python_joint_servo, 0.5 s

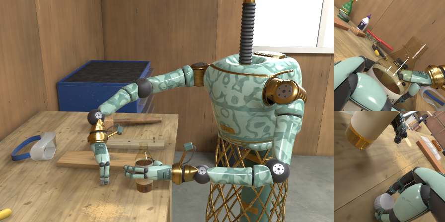R joints 83 28 73 39 -42 -53 -70, 521 -171 13, 0 0 -100, 45 89 0, 13, tips 13 22 104, 13 58 105, 5 38 53. L joints 30 19 123 85 -18 1 -39, 452 -82 77, 7 -100 -5, -100 -7 0, 80, tips 13 7 104, 17 -85 105, 3 -86 105. Torso joints 729. Camera 1002 691 581, -62 -71 -33, -76 65 0
right.servo_j([1.442, 0.493, 1.273, 0.686, -0.726, -0.932, -1.229])
right.gripper.move(0.013)
right.move_thumb(0.013, 0.022, 0.104)
right.move_index(0.013, 0.058, 0.105)
right.move_middle(0.005, 0.038, 0.053)
left.servo_j([0.523, 0.325, 2.150, 1.490, -0.315, 0.021, -0.685])
left.gripper.move(0.080)
left.move_thumb(0.013, 0.007, 0.104)
left.move_index(0.017, -0.085, 0.105)
left.move_middle(0.003, -0.086, 0.105)
torso.move(0.729)

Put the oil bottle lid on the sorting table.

right.servo_j([1.440, 0.492, 1.273, 0.685, -0.726, -0.931, -1.230])
right.move_thumb(0.013, 0.021, 0.104)
right.move_index(0.013, 0.059, 0.105)
left.servo_j([0.517, 0.379, 2.153, 1.529, -0.303, 0.011, -0.672])
left.move_thumb(0.012, 0.007, 0.104)
left.move_index(0.017, -0.086, 0.105)
